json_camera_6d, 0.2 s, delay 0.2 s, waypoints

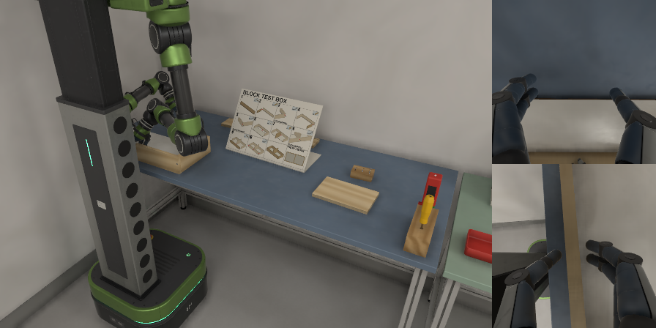R -505 -71 1815, -39 59 70, 51 -49 70, 36, tips 0 -28 146, 12 26 147, -12 26 146. L -371 -199 2032, -1 88 48, 81 29 -51, 110, tips 0 64 145, 12 -63 147, -12 -63 147. Base. Camera 905, -1 -86 -50
{"right": {"position": [-0.505, -0.071, 1.815], "rotation": [-0.766, -0.633, 0.108, 0.509, -0.495, 0.704], "gripper": 0.036, "thumb": [0.000, -0.028, 0.146], "index": [0.012, 0.026, 0.147], "middle": [-0.012, 0.026, 0.146]}, "left": {"position": [-0.371, -0.199, 2.032], "rotation": [0.581, -0.383, 0.718, 0.814, 0.287, -0.506], "gripper": 0.110, "thumb": [0.000, 0.064, 0.145], "index": [0.012, -0.063, 0.147], "middle": [-0.012, -0.063, 0.147]}, "base": [0.000, 0.000, 0.000]}

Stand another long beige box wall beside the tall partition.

{"right": {"position": [-0.476, -0.114, 1.764], "rotation": [-0.766, -0.634, 0.109, 0.510, -0.494, 0.704], "gripper": 0.036, "thumb": [0.000, -0.027, 0.146], "index": [0.012, 0.026, 0.147], "middle": [-0.012, 0.026, 0.146]}, "left": {"position": [-0.355, -0.250, 2.034], "rotation": [0.589, -0.376, 0.716, 0.808, 0.290, -0.512], "gripper": 0.111, "thumb": [0.000, 0.064, 0.145], "index": [0.012, -0.062, 0.146], "middle": [-0.012, -0.063, 0.147]}, "base": [0.000, 0.000, 0.000]}
